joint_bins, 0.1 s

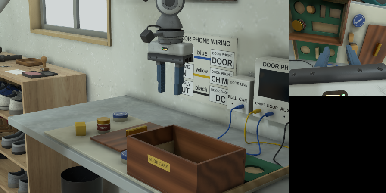R joints 26 34 84 0 62 -57, 601 -262 221, 0 0 -100, -52 85 0, 41. Torso joints 574. Base. Camera 138 -1320 479, 34 91 -24, 94 -35 0

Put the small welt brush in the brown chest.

123 128 137 128 119 134 94 128 128 128 128
